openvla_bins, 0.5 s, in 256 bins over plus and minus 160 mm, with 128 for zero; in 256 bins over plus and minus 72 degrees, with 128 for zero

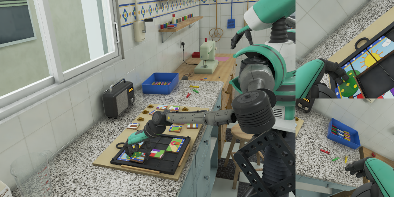R 529 -284 1480, 8 93 36, -73 -19 66, 96, tips 15 -12 123, 21 106 124, 4 106 125, -13 107 122, -28 104 102. L -37 229 1078, -1 92 39, 92 16 -35, 51, tips 15 -14 124, 24 -80 125, 7 -80 126, -10 -41 58, -22 -41 53. Base. Camera 638, -8 -93 -36

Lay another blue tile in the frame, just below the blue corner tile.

128 128 128 128 128 128 255 128 128 128 128 128 128 128 128 128 128 128 128 128 128 128 128 131 129 128 128 128 96 127 129 129 128 128 128 128 127 128 128 128 128 128 128 128 128 128 128
